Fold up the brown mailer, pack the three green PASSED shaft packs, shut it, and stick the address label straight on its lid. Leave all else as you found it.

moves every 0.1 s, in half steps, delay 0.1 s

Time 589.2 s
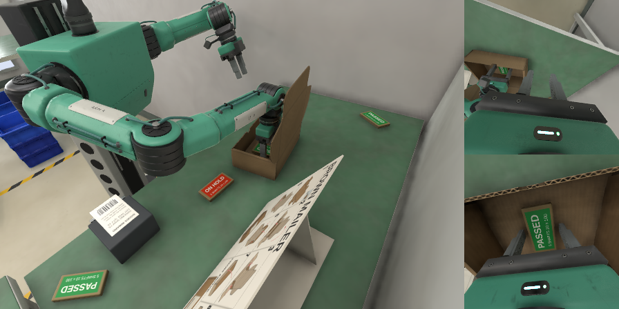C541 R526637411500600500549500587072e459573346 L508592476532593481552500586035e481555578

R497456497
R498426499
R494406498e501452498 Le501500498
R476410485500498500500e492454478
R454430468500496500500e477466458
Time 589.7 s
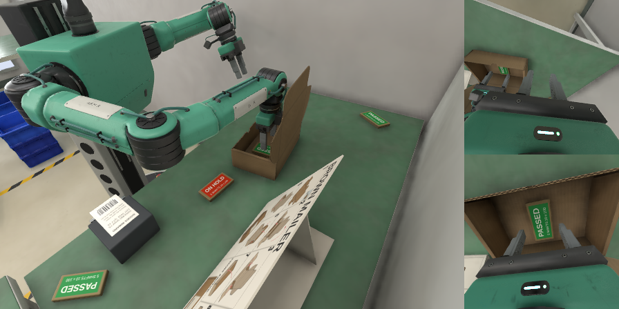C541 R525621411501600500549500587072e458563343 L508592476532593481552500586035e481554578

R432456450500494500500e462478439
R417476440500494500500 Le501500498
R412484437500494503500
R410484437500492503500
R410488437499492502500
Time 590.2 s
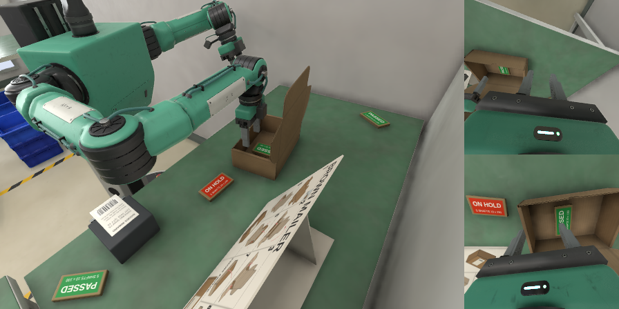C541 R506611397500600500544500590072e443559323 L507592476532593481552500586035e480554578

R411486435500492500500
R411486435500492500500
R411488435500492500505
R412488434500492503500
R413488432500492503500
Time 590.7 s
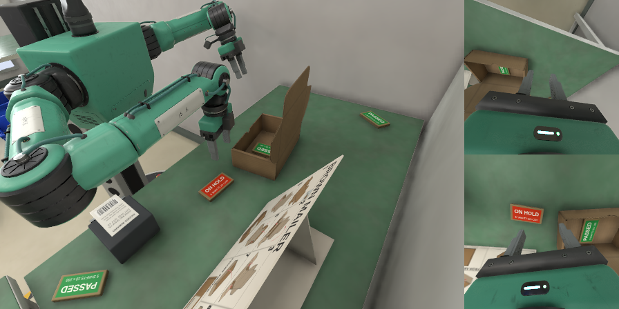C541 R485608381501600500538500592072e426559308 L507592476532593481552500586035e480554578

R413488432499492502500
R413488432500492500500e396494457
R415488431500490500500
R415488431499490502500
R417490430499492502500
